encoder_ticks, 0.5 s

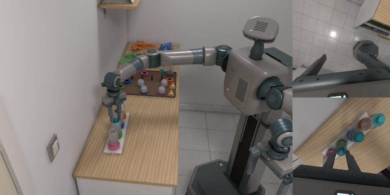R joints 87 22 -85 59 -94 92 -68, 771 -195 141, 0 0 -100, -97 -26 0, 39. L joints 10 104 1 115 108 -94 24, 406 547 292, 0 0 -100, 0 -100 0, 128. Torso joints 740. Base. Camera 1032 979 1111, -29 -77 -57, -94 35 1
3042,2303,1084,2724,978,3096,1272,39,2166,3235,2060,3352,3273,974,2322,128,740,0,0,2048

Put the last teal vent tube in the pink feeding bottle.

3060,2416,1096,2891,998,3129,1327,39,2167,3236,2060,3354,3274,974,2325,128,740,0,0,2048
